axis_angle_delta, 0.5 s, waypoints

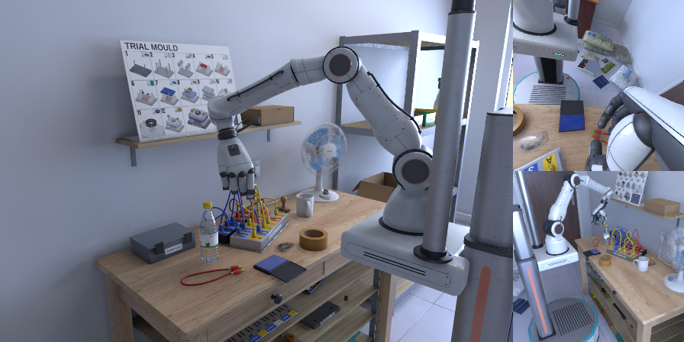R 530 211 246, 12 -27 -96, -83 50 -24, 13, tips 24 42 155, 25 91 157, 9 61 105, -15 57 94, -30 56 85. Base. Camera -319 1084 641, 66 -71 -25, -74 -68 0

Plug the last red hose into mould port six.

position: -3.0 9.1 -5.7; rotation: -0.84 0.48 0.25 13.8; gripper: 1.3; thumb: 0.0 -0.1 0.0; index: 0.0 0.0 -0.1; middle: 0.0 0.0 0.0; ring: 0.0 0.0 0.0; little: 0.0 0.0 0.0
base: 0.0 0.0 0.0
